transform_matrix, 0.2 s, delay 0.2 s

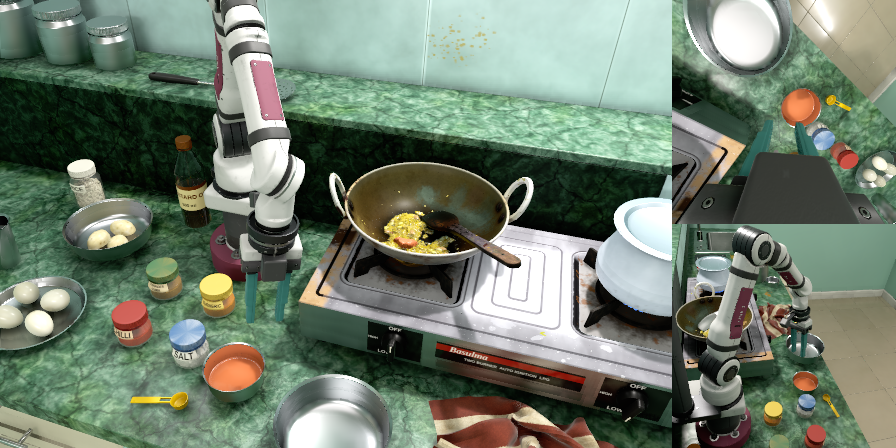R 166 -282 153, -13 -7 -99, -84 -52 15, 32. Camera 467 -828 778, -26 76 -60, 95 32 -1
matrix: 0.527 -0.840 -0.129 0.166 -0.850 -0.523 -0.068 -0.282 -0.010 0.146 -0.989 0.153; gripper: 0.032

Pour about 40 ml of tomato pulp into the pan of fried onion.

matrix: 0.505 -0.854 -0.128 0.169 -0.863 -0.499 -0.073 -0.284 -0.002 0.148 -0.989 0.088
